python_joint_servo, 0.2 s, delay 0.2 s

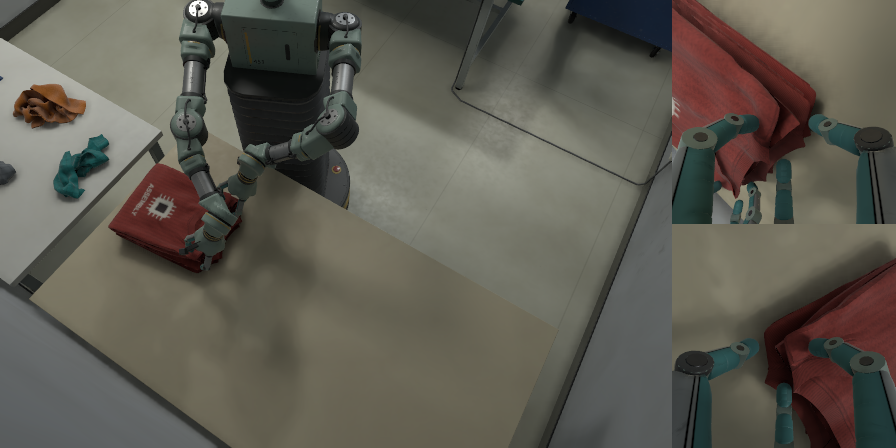R joints 80 0 -95 34 100 -105 -125, 672 -148 86, 11 -38 -92, -96 -27 0, 60, tips 0 -38 147, 33 19 147, -33 19 147. L joints 96 7 -122 98 88 -41 66, 483 -91 86, 16 -38 -91, -69 62 -38, 60, tips 0 38 147, 32 -19 147, -33 -19 147. Torso joints 384. Base. Camera 1220 298 1506, -44 -3 -90, -11 99 2
right.servo_j([1.395, 0.004, -1.660, 0.590, 1.737, -1.825, -2.188])
right.gripper.move(0.060)
right.move_thumb(0.000, -0.038, 0.147)
right.move_index(0.033, 0.019, 0.147)
right.move_middle(-0.033, 0.019, 0.147)
left.servo_j([1.676, 0.119, -2.138, 1.711, 1.528, -0.724, 1.151])
left.gripper.move(0.060)
left.move_thumb(0.000, 0.038, 0.147)
left.move_index(0.032, -0.019, 0.147)
left.move_middle(-0.033, -0.019, 0.147)
torso.move(0.384)
base.move(0.000, 0.000, 0.000)

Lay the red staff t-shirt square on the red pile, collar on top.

right.servo_j([1.395, -0.007, -1.634, 0.576, 1.732, -1.773, -2.210])
right.move_middle(-0.032, 0.018, 0.147)
left.servo_j([1.714, 0.112, -2.179, 1.719, 1.554, -0.743, 1.149])
left.gripper.move(0.059)
left.move_thumb(0.000, 0.037, 0.147)
left.move_index(0.033, -0.019, 0.147)
left.move_middle(-0.032, -0.019, 0.147)
